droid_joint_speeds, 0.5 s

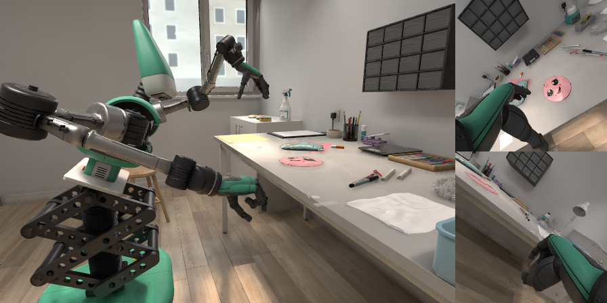R joints 94 134 -94 130 -11 5 99, 438 -489 725, 46 1 -89, 89 0 46, 17, tips 15 23 124, 15 68 125, 7 43 74, -10 40 66, -22 39 59. L joints 129 2 -55 75 55 -113 59, 593 -60 1011, 0 0 -100, -100 0 0, 96, tips 15 12 123, 21 -106 124, 4 -106 125, -13 -107 122, -28 -104 102. Torso joints 45. Camera 213 -1064 1009, 25 95 -20, 96 -26 -2

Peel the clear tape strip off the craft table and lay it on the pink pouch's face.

[0.95, -0.19, -0.49, -0.34, 0.01, 0.09, -0.28, 0.81, -0.002, -0.012, 0.002, -0.001, 0.014, 0.004, -0.001, 0.000, 0.003, 0.000, 0.001, 0.002, 0.000, 0.000, 0.002, 0.00, 0.00, 0.00, 0.00, 0.00, 0.00, 0.00, 0.00, 0.000, 0.000, 0.000, 0.000, 0.000, 0.000, 0.000, 0.000, 0.000, 0.000, 0.000, 0.000, 0.000, 0.000, 0.000, 0.000]
